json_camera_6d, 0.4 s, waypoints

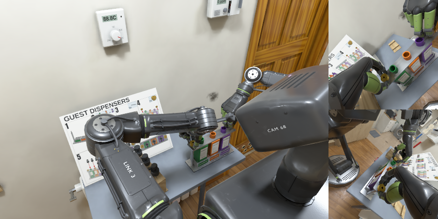R 296 66 886, 2 82 57, -80 36 -48, 18, tips 12 31 124, 24 63 124, 7 64 124, -9 40 64, -21 39 57. L 115 134 809, 3 82 57, 28 54 -79, 17, tips 16 -31 124, 24 -64 125, 6 -63 124, -10 -40 63, -21 -39 57. Base. Camera 1625, -4 -82 -58
{"right": {"position": [0.296, 0.066, 0.886], "rotation": [0.603, 0.445, -0.662, -0.798, 0.359, -0.485], "gripper": 0.018, "thumb": [0.012, 0.031, 0.124], "index": [0.024, 0.063, 0.124], "middle": [0.007, 0.064, 0.124], "ring": [-0.009, 0.040, 0.064], "little": [-0.021, 0.039, 0.057]}, "left": {"position": [0.115, 0.134, 0.809], "rotation": [0.959, -0.183, 0.214, 0.281, 0.541, -0.793], "gripper": 0.017, "thumb": [0.016, -0.031, 0.124], "index": [0.024, -0.064, 0.125], "middle": [0.006, -0.063, 0.124], "ring": [-0.010, -0.040, 0.063], "little": [-0.021, -0.039, 0.057]}, "base": [0.000, 0.000, 0.000]}

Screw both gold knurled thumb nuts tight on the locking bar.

{"right": {"position": [0.294, 0.070, 0.888], "rotation": [-0.181, 0.567, -0.803, -0.983, -0.080, 0.165], "gripper": 0.002, "thumb": [0.018, 0.055, 0.115], "index": [0.022, 0.053, 0.122], "middle": [0.005, 0.053, 0.120], "ring": [-0.010, 0.040, 0.059], "little": [-0.020, 0.041, 0.055]}, "left": {"position": [0.113, 0.135, 0.809], "rotation": [0.880, 0.247, -0.407, -0.474, 0.519, -0.711], "gripper": 0.001, "thumb": [0.017, -0.051, 0.116], "index": [0.022, -0.049, 0.121], "middle": [0.005, -0.053, 0.121], "ring": [-0.009, -0.040, 0.059], "little": [-0.021, -0.039, 0.054]}, "base": [0.000, 0.000, 0.000]}
